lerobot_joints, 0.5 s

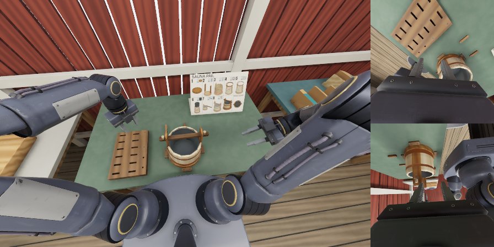R joints 8 14 -49 109 27 94 24, 269 -321 275, 0 82 -57, -100 0 0, 45. L joints -16 10 -3 108 -20 69 62, 387 195 299, 0 -1 -100, 66 -75 0, 45. Torso joints 528. Base. Camera 43 -9 771, 57 -7 -82, -13 -99 0
{"right_j1.pos": 8.2, "right_j2.pos": 13.7, "right_j3.pos": -49.4, "right_j4.pos": 109.4, "right_j5.pos": 27.4, "right_j6.pos": 93.9, "right_j7.pos": 24.3, "right_grip.pos": 41, "left_j1.pos": -15.8, "left_j2.pos": 9.8, "left_j3.pos": -3.2, "left_j4.pos": 107.6, "left_j5.pos": -20.1, "left_j6.pos": 68.5, "left_j7.pos": 62.2, "left_grip.pos": 41, "t1.pos": 527.9, "forward.pos": 0.0, "left.pos": 0.0, "turn_left.pos": 0.0}

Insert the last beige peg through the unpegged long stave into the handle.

{"right_j1.pos": 8.2, "right_j2.pos": 13.6, "right_j3.pos": -49.4, "right_j4.pos": 109.4, "right_j5.pos": 27.4, "right_j6.pos": 93.9, "right_j7.pos": 24.3, "right_grip.pos": 41, "left_j1.pos": -14.8, "left_j2.pos": 9.6, "left_j3.pos": -3.8, "left_j4.pos": 107.4, "left_j5.pos": -20.5, "left_j6.pos": 68.5, "left_j7.pos": 59.7, "left_grip.pos": 41, "t1.pos": 527.9, "forward.pos": 0.0, "left.pos": 0.0, "turn_left.pos": 0.0}
